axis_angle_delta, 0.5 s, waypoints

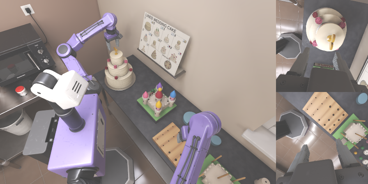R 521 -97 419, 2 13 -99, 99 -12 1, 67. L 201 657 396, -4 8 -100, 86 51 1, 60. Base. Camera 289 -314 1073, 5 61 -79, 99 -11 -2

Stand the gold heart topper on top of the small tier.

right position: 0.0 -0.1 0.0; rotation: 0.88 -0.47 -0.08 0.1
left position: -2.3 -6.9 0.1; rotation: -1.00 0.00 0.08 0.3
base: 0.0 0.0 0.0
